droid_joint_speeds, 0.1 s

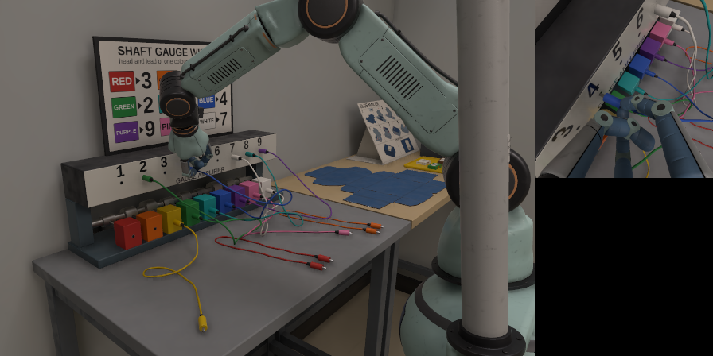R joints -20 32 83 -50 55 -131, 620 73 1032, 39 -48 -79, -91 -9 -40, 13, tips 0 28 100, 7 -1 141, -9 3 143. Torso joints 272. Base. Camera -174 737 1295, 62 -74 -27, -77 -64 1

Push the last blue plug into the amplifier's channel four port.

[-0.03, -0.10, 0.19, -0.05, -0.04, 0.10, 1.00, 0.000, 0.000, 0.000, 0.000, 0.000, 0.000, 0.000, 0.000, 0.000, 0.000, 0.000, 0.000, 0.00]
